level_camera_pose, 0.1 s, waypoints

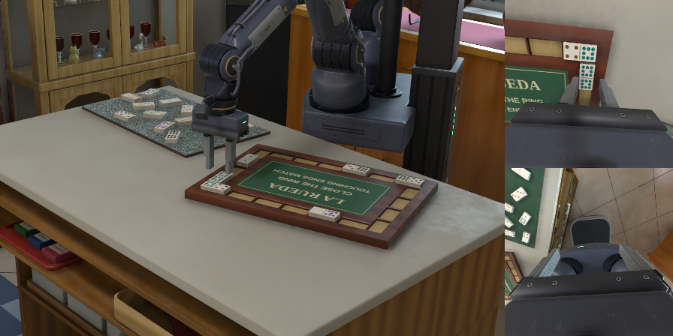R 64 397 2301, 0 100 0, 35 0 94, 110. L -53 660 1619, 0 100 0, -88 0 47, 37. Base. Camera 713, 1 38 92, 100 -3 0
R516599825500600500535500594110 L487665655500600500412500547037 B500500500

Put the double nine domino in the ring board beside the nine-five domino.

L479662671500600500408500538037
